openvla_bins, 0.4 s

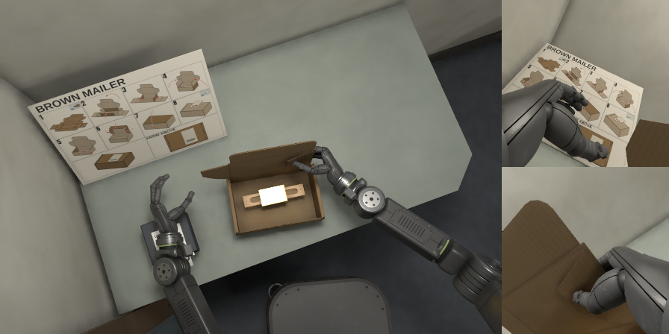R 113 -20 1200, -98 -4 18, 7 -98 18, 4, tips 13 29 103, 16 46 104, 1 46 104, -11 46 101, -24 49 92. L -179 49 1200, 46 -81 38, 80 56 22, 61, tips 13 -2 105, 18 -76 106, 4 -76 105, -11 -77 102, -23 -78 90. Base. Camera 2092, 1 -19 -98

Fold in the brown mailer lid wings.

128 128 128 128 128 128 0 128 128 128 128 128 128 128 128 128 128 128 128 127 128 128 133 104 129 121 157 80 194 128 128 128 128 128 128 128 128 128 128 128 128 128 128 128 128 128 128
